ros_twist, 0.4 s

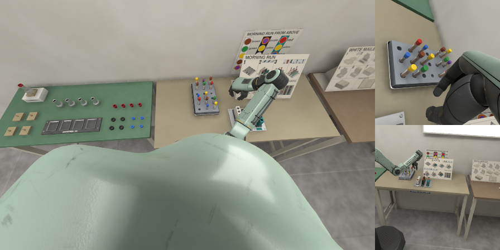R 674 -12 185, 17 -5 -98, 22 98 -1, 11, tips 19 35 149, 21 78 150, 8 53 90, -13 48 79. Base. Camera 86 27 853, 39 19 -90, 44 -90 0

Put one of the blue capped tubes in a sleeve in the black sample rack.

twist: {linear: {x: -0.093, y: 0.208, z: -0.018}, angular: {x: 0.00, y: 0.00, z: 0.00}}
gripper: {position: 0.012}
thumb: {thumb_x: 0.000, thumb_y: 0.000, thumb_z: 0.000}
index: {index_x: 0.000, index_y: 0.000, index_z: 0.000}
middle: {middle_x: 0.000, middle_y: 0.000, middle_z: 0.000}
ring: {ring_x: 0.000, ring_y: 0.000, ring_z: 0.000}
cmd_vel: {linear: {x: 0.000, y: 0.000}, angular: {z: 0.000}}
